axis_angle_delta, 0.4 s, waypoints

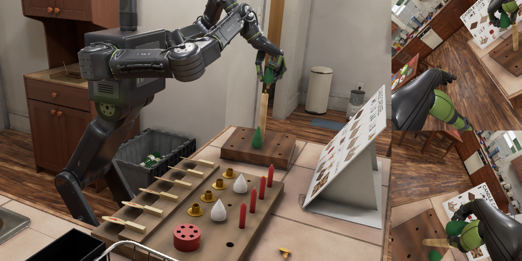R 526 75 257, 9 -18 -98, 89 46 0, 28, tips 15 24 125, 24 67 126, 6 67 125, -10 43 56, -22 42 51. L 340 340 321, 0 0 -100, -100 0 0, 96, tips 15 12 123, 21 -106 124, 4 -106 125, -13 -107 122, -28 -104 102. Base. Camera 813 -1186 563, -37 85 -37, 91 41 3

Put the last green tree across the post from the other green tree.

right position: -0.2 1.9 -13.6; rotation: 0.49 -0.42 -0.76 0.4; gripper: 1.3; thumb: 0.2 2.1 -0.6; index: -0.2 -1.2 -0.3; middle: 0.0 -1.0 -0.3; ring: 0.0 0.0 0.0; little: 0.0 0.0 0.0
left position: 0.0 0.0 0.0
base: 0.0 0.0 0.0
